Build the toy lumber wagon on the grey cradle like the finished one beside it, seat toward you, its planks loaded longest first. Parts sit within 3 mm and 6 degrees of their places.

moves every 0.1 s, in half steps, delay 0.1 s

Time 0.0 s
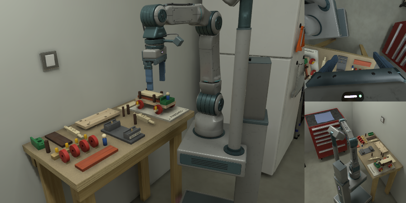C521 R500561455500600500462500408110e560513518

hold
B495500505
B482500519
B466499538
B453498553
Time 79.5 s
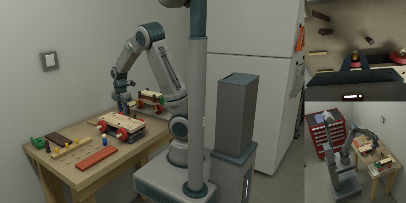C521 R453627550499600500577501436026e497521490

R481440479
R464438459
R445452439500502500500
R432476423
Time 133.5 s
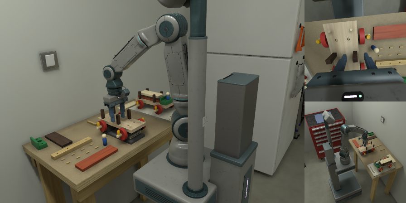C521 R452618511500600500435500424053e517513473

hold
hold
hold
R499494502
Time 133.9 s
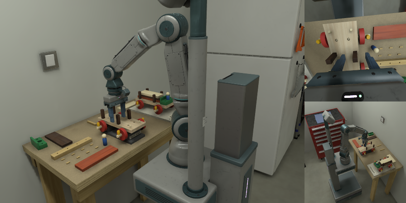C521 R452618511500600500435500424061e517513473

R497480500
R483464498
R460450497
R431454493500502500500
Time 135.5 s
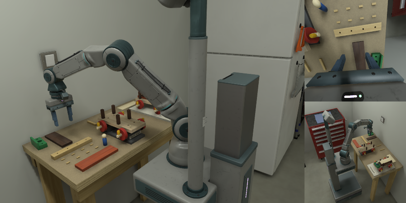C521 R383619505500600500431500428061e462540472

R394540490500504503500
R399540491
R404538491500502500500
R422532493
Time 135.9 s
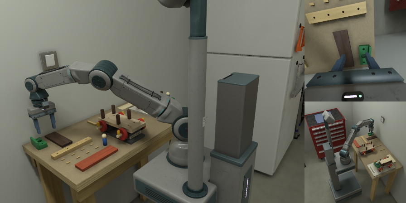C521 R362627503500600500429500429061e445561476

R446524495
R470512498500502503500
hold
R497500500
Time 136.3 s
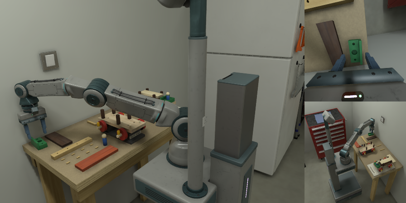C521 R354630502500600500429500430061e440574480

hold
hold
R500508500
R500518500
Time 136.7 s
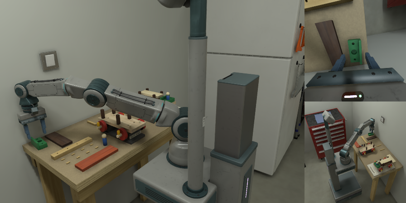C521 R354631502499600500429500430061e440574480

R500530500
R500536500
R500540500
R500538500
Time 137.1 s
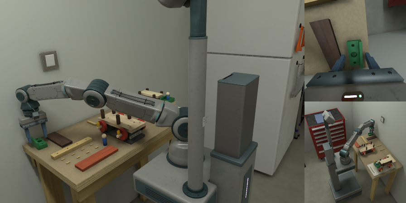C521 R354638502500600500429500430061e439575479

R501530498
R500518500
R500508500
hold
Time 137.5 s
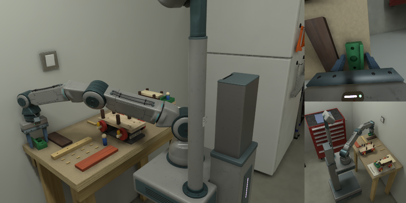C521 R354643502500600500429500430061e439576479

hold
R501500498500500500460
R500500500500500500460
R500500500500500500460
R502498501500500500490
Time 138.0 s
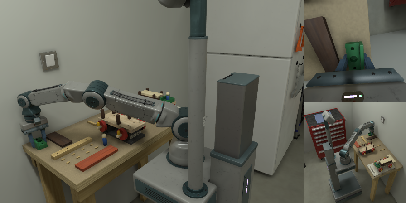C521 R354643502500600500429500430044e439576478

R502496501500500500490
R503486500500500500490
R510472501500504500500
R533450502500512500500
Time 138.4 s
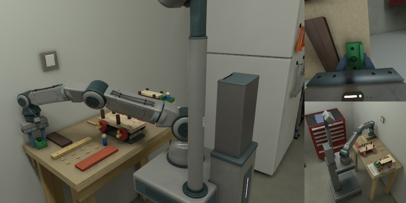C521 R354641502500600500429500430044e440574478

R558436503500520500500
R581430504500530500500
R595436506500534500500e570388463
R604442505500536500500
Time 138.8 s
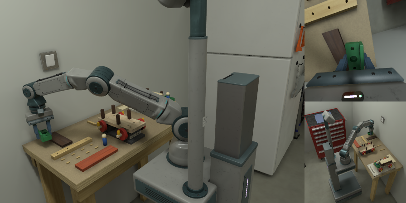C521 R367629503499600500418499443044e451552472

R608448504500538500500
R610452505500540497500
R610456505500540497500
R611460504500540497500
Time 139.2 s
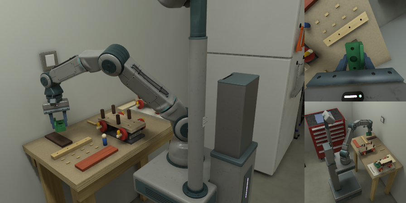C521 R389618503499600500406499467044e468534467

R612462505500540500500
R614464506500542500500
R614468506500542497500
R615472505500542497500
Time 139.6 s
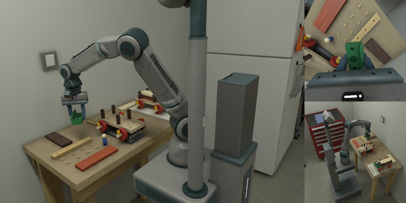C521 R412611504499600500400499496044e489521466

R615474505501542498500
R617476506501542498500
R617482506498542499500
R617488506498542499500
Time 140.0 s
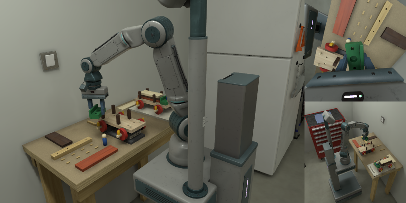C521 R436606505499600500403499525044e513514470

R617494506501542498500
R617506506501542498500
R611518506501540498500
R591538505500534500500
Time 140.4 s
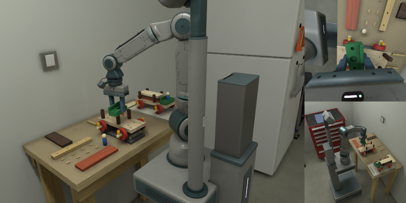C521 R460607506499600500415499553044e539514478

R567552502500524500500
R537552500500514497500e507502504
R514538502
R503522503
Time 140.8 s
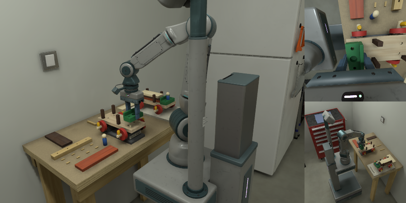C521 R472616506500600500424500565044e543514479

hold
hold
hold
hold
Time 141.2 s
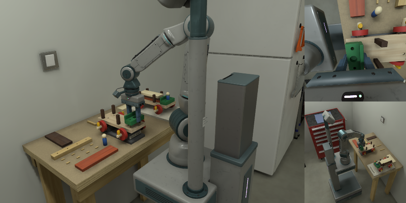C521 R472618506500600500424500565044e542514478

R498504499
R498508499
R498510499
R500512500
R500512500
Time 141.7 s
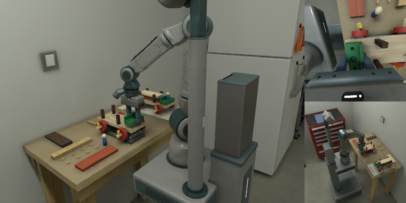C521 R472620506500600500424500565044e540514478

R500512500
R500510500
R500510500
R500506500
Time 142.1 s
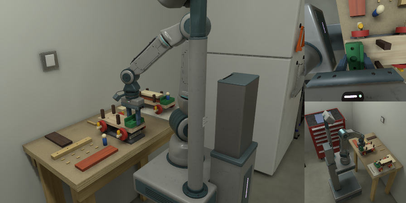C521 R472622506500600500424500565044e538514478

hold
hold
R500500500500500500513
hold
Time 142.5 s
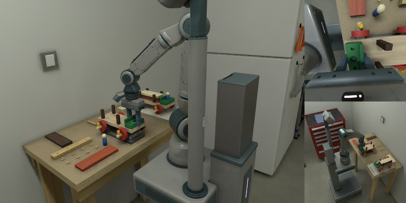C521 R472623506500600500424500565044e538514477

hold
hold
R500498500
R500488500
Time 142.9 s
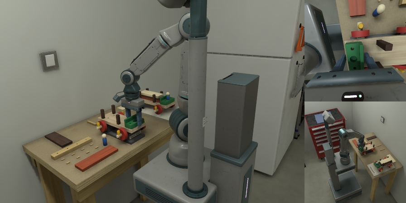C521 R472623506500600500424500565057e538514477

R497472500500498500500
R487448497500492500500
R475432492500484500500
R454436486500468500500
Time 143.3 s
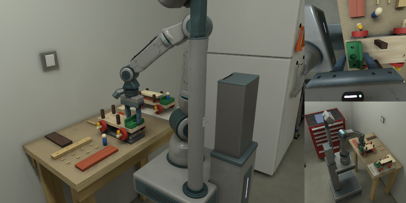C521 R470615506500600500422500562057e543514478

R432454481500454500500
R410482475500442500500
R400508472500434500500
R402534473499434502500
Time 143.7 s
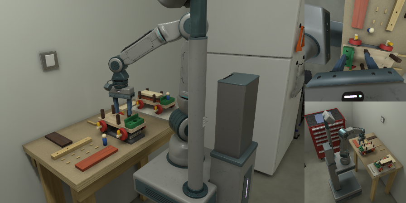C521 R456608501500600500405500532057e528513475

R409552474499438502500
R429564481500450500500
R448566487500464500500e408518460
R471556494499480502500
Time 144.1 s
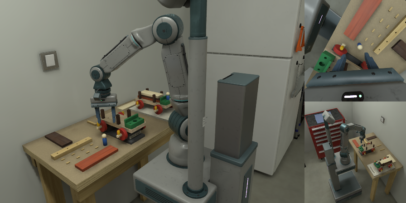C521 R438619497501600500400501492057e506516466

R490538496
R500520500
hold
hold
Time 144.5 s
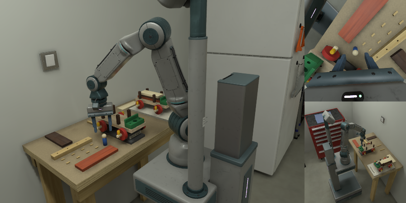C521 R436626496500600499401500486057e501517464

hold
hold
hold
R500510500500500500481
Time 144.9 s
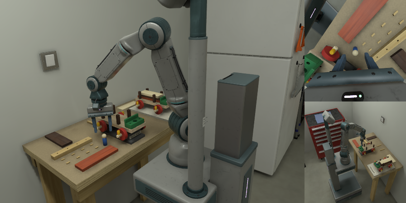C521 R436626496500600499401500487057e501517464

R500522500
R500536500
R500540500
R500534500
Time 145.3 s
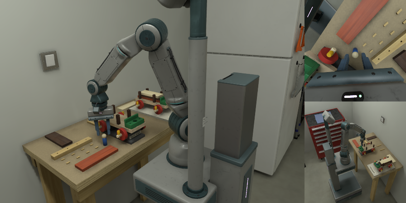C521 R436632496500600499401500487038e496518463

R502524501
R502512501
R500504500
hold
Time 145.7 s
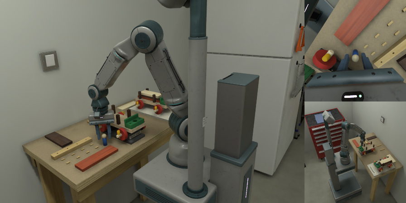C521 R436635496500600499401500486038e494519463

hold
R500500500502500501462
hold
R500500500500500500500
hold
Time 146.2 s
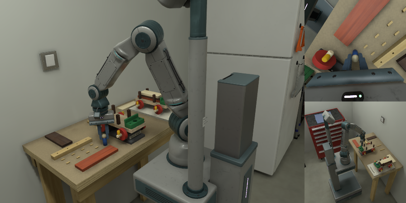C521 R436635496499600500401499487020e494519463

R500498500
R502488501
R502472501
R506446502500496500500
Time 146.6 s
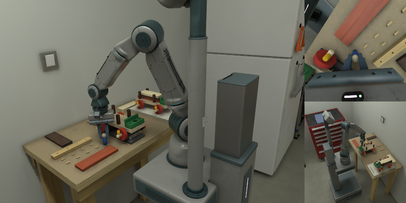C521 R436633496499600500401499486020e496518464

R513426503498492499500
R526412507498486499500
R539408510500478500500
R556412514500468500500
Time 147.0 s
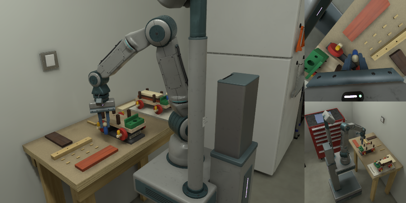C521 R441616497499600499403499477020e512514469

R568420517500462500500
R578432520500456500500
R587446522501452498500e616508553
R591468523500450497500e611516552
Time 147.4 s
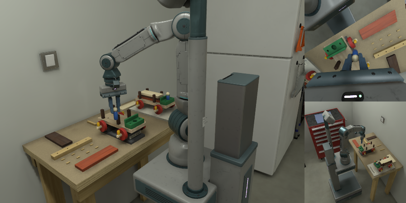C521 R456601501499600500414499449020e537514479

R587490522500450497500e600522547
R571518519498458499500
R550538512500470500500
R527542505501484498500
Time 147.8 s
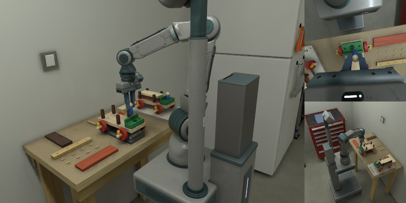C521 R471604505499600499433499426020e553518486

R511532502
R503518500
hold
R500500500
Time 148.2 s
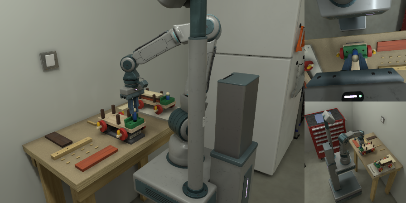C521 R473608505500600500435500424020e552517486

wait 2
R500504500
R502508501499500502500
R502512501
R500510500
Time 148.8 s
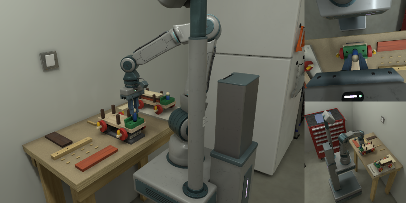C521 R473609505500600499435499424020e552517486

R500510500
R500510500
R500510500
R500510500
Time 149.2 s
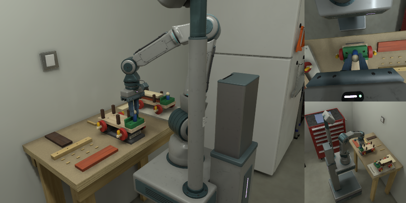C521 R473611505500600499434499424020e551517486

R500510500
R500510500
hold
hold
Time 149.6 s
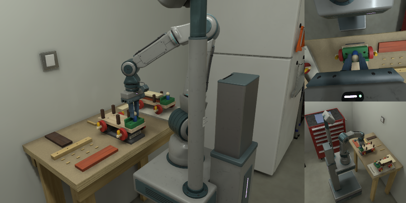C521 R473613505500600499434499424020e549517485

hold
R500500500500500500540
R500500500500500500540
R500500500500500500540
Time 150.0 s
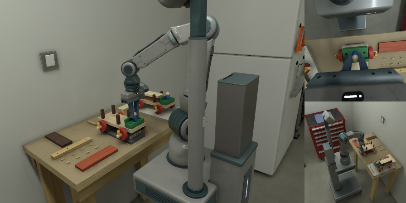C521 R473613505500600499434499424044e549517485

R500500500500500500514
hold
hold
R500498500
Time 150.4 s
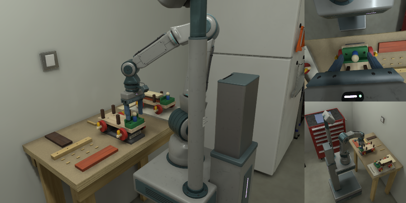C521 R473613505500600499435499424073e549517485

R500488500
R497472497500502500500e515504507
R486456488500514500500e510502504
R473448476500526500500
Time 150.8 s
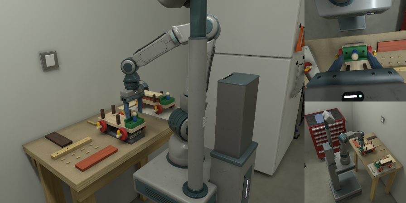C521 R472608504499600499432499427073e551517486

R456462456500546500500
R442482442500562500500
R431506432500572500500
R427524431500574500500
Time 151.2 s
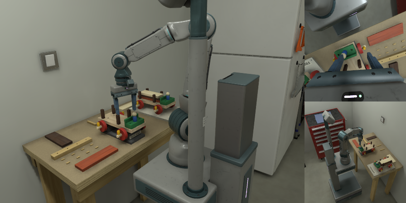C521 R461604494499600500409499459073e542514479

R428540430500576500500
R428550430500576500500
R430558431500576500500
R430564434499574502500
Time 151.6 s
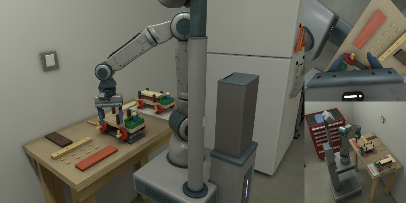C521 R446613479500600500401500512073e523513471

R433568437499570502500
R438574441499566502500
R447574448502556501500e411524449
R459572459502544501500
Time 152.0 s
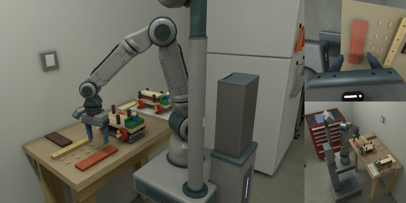C521 R433628467500600500416500555073e503516462

R474558475500526503500
R489542491499512502500
R497522500499504502500
R500508500
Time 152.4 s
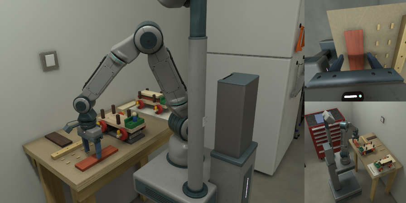C521 R429637464500600500424500565073e494520457

hold
hold
R502506501
R502514501
R502522501
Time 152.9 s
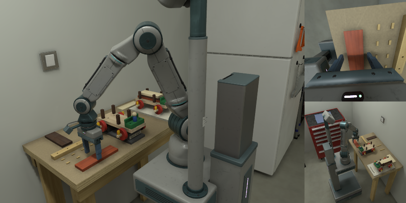C521 R430638464499600500424500565073e494520457

R500524500
R500522500
R500516500
R500508500
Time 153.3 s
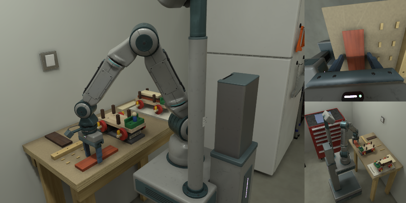C521 R430643464500600500424500565073e491521456

hold
R500500500
hold
R500500500500500500460
R500500500500500500460
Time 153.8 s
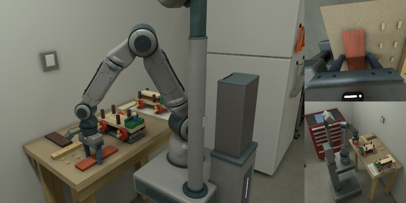C521 R429643464500600500424500565064e490521456

R500500500500500500460
R500500500500500500490
R500496500500500500490
R500486500500500500490
R502468501
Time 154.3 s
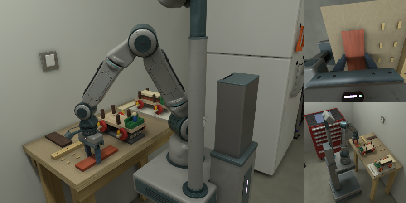C521 R429642464500600500424500565055e491521456

R502438501
R500412503500498500500
R505398515500488500500
R511396530500476500500
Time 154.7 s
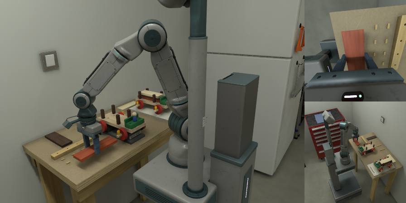C521 R430627465499600500422500563055e502517460

R519406554500460500500
R526418573501446498500
R529434589501434498500
R532446597501428498500
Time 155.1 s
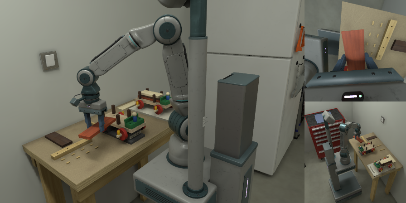C521 R435609479499600500405499531055e515514468

R535460600500426500500
R535470600500424500500
R534480601501422498500
R534486601501422498500
